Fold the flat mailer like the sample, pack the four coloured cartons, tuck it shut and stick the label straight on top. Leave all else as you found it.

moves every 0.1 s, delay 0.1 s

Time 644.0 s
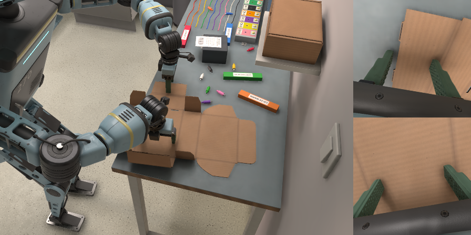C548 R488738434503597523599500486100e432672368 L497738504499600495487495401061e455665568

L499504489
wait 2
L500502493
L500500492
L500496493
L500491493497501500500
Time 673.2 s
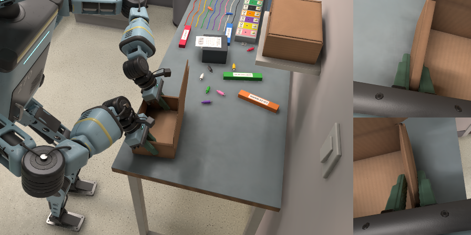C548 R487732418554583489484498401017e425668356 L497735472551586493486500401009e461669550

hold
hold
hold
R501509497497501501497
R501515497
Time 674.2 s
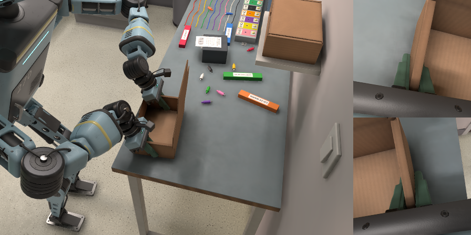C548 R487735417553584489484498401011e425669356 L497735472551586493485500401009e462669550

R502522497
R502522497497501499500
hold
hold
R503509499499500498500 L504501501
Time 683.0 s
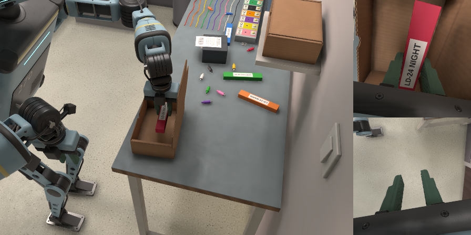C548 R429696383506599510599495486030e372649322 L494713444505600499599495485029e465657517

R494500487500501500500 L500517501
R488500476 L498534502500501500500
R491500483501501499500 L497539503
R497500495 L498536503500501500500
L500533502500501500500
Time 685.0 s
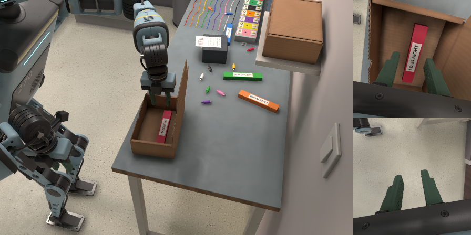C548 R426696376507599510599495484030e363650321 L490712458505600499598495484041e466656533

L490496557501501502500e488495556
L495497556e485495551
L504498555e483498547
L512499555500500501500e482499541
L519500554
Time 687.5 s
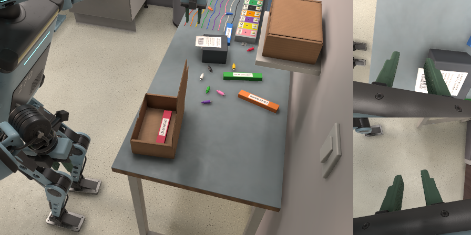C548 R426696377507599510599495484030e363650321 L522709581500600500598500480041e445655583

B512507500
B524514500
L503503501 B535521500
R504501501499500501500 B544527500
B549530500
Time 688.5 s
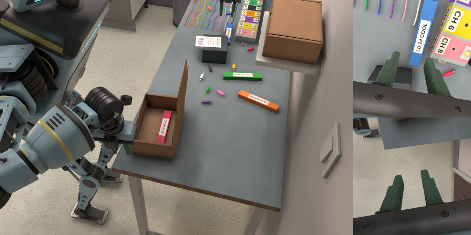C548 R467696392507599509599495484030e403650335 L564709596500600500598500480041e484655597

B509506500
hold
hold
hold
hold
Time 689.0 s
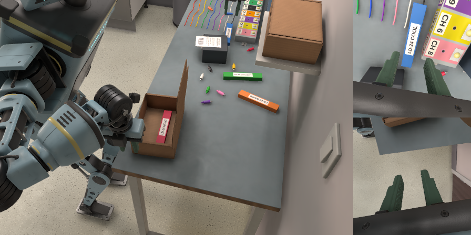C548 R470696393507599509599495484030e409650338 L567708597500600500598500480041e491655599

hold
hold
hold
L499524500
L499547501
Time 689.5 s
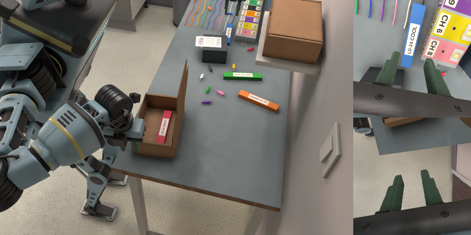C548 R471696393507599509599495484030e409650338 L568709598500600500598500480041e491655599

L499552502500499500500
L499544501
L499538500
L500531500500500500484
L500518500
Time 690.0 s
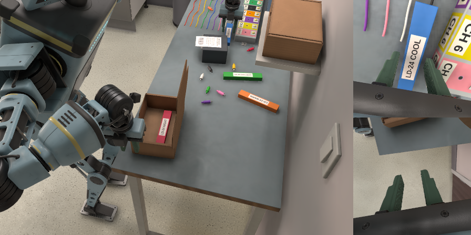C548 R471696393507599509599495484030e409650338 L567734598500600500598500481040e491665598

hold
hold
L499498500
L500476500
L500451500
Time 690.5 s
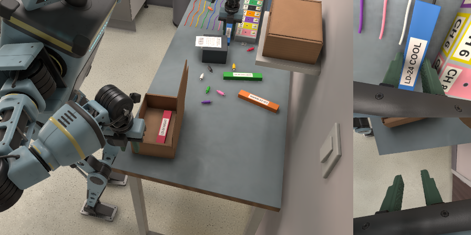C548 R471696393507599509599495484030e409650338 L567735598500600500598500481029e492666597

L497441498
L493446494
L483462485
L472478476
L462490468
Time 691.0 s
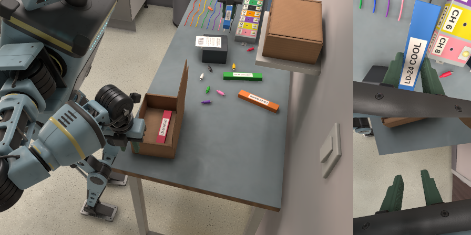C548 R471696393507599509599495484030e409650338 L562710594501600500598500481029e487656604

L456497462e477496520
L454501460
L454501460
L454502460
L454501460500499501500
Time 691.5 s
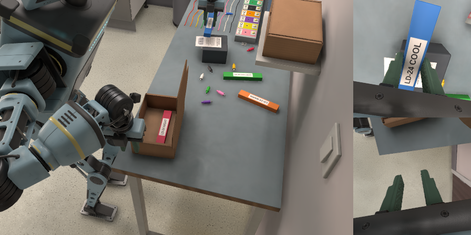C548 R471696393507599509599495484030e409650338 L539708573501600500598499481029e475655614

L454501460
L454501459
L455500459
L457500458e510497494
L461501455
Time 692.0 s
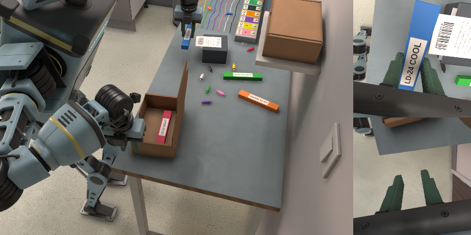C548 R471696393507599509599495484030e409650338 L514708551501600501598499482029e472656615

L465501452
L470501449
L475500447e541500460
L476500445e542498453
L477500444500499500500e541499445
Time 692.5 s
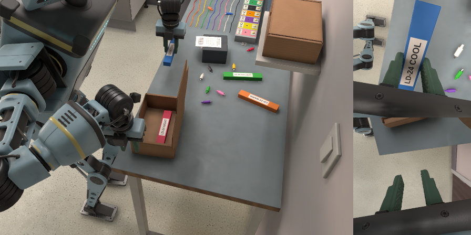C548 R471696393507599509599495484030e409650338 L497708523500600501598500482029e489655602

L478500444e537501440
L478500444e532501438
L480500444e525500436
L482502444e518501434
L486503443e511502434
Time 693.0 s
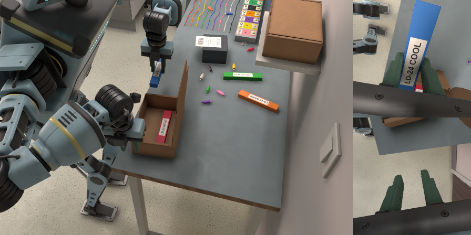C548 R471696393507599509599495484030e409651338 L486709492500600501599500483029e508655568

L489505442e506503438
L493506441
L496507441499499500500
L497507440
L498507444
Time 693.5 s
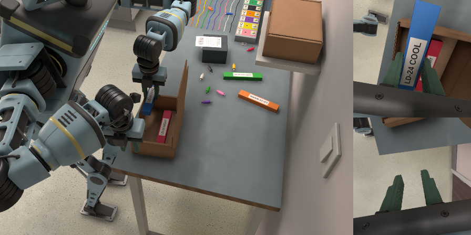C548 R471696393507599509599495484030e409650338 L482712459500600501599501484029e511657533

L499504466
L500501489
hold
L501500501
L501503500
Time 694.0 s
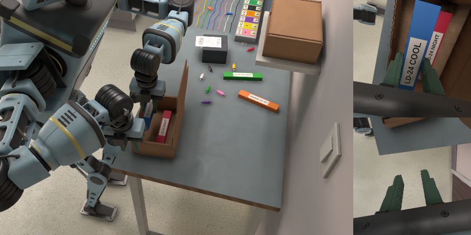C548 R471696393507599509599495484030e409650338 L481713447500600500599500484029e507658519

L501517499
L501532498
L501538498
L501537498
L500532499
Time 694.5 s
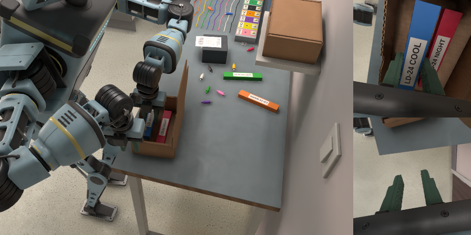C548 R471696393507599509599495484030e409650338 L482727446500600500599500484029e507665519

L500526500
L500516500
L500507500500500500512
hold
hold
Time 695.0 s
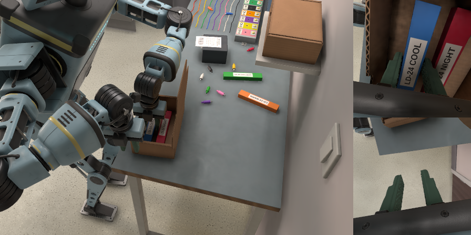C548 R471696393507599509599495484030e409650338 L482737446500600500599500484040e505671518

hold
L500495500
L500474500
L500452501
L500446507500502499500
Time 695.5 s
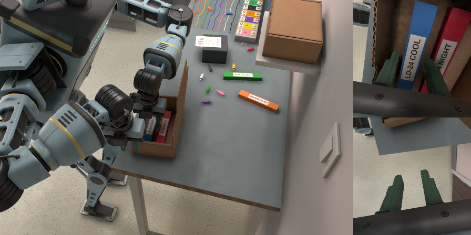C548 R471696393507599509599495484030e409651338 L482729446500600500599500484041e506669518

L501454516500505499500
L502470533501511498500
L503486550501516497500e510485542
L503493558501518497500
L504495560501518497513
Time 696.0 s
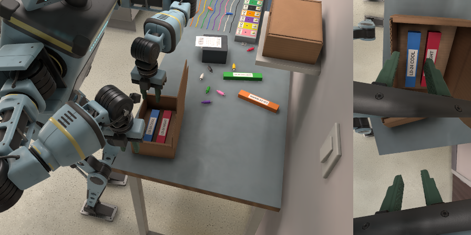C548 R471696393507599510599495484030e409651338 L482711463504600500594496466041e510656531

L509496559501518496500
L515497557502518496500
L522498554502518497500
L528499553503519497500e484494564
L533500548503519496500e480494561
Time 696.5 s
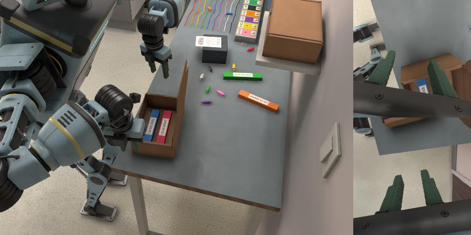C548 R471696393507599510599495484030e409651338 L490709495511599499576491436054e509653564

L538501541503518496500e478497552
L544501531503518496500e481499537
L551501521504518496500e487499524
L556501513504518496500e494500509
L561500508504519495500e498498503
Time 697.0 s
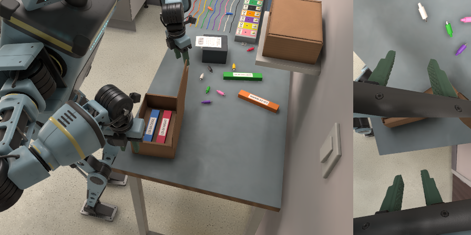C548 R471696393507599509599495484030e409651338 L514710513519598500549491413054e499652589

L561502506504519496500e502499497
L561501505504518495500
L561501505505518495500
L561500504504519495500
L562501504504519495500
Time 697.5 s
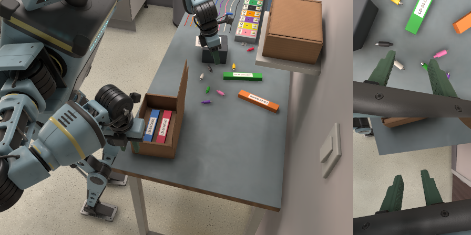C548 R471696393507599509599495484030e409651338 L547710517526596500516496401054e500652587

L558501504504517496500
L535500502502511497500
L511500499
hold
hold
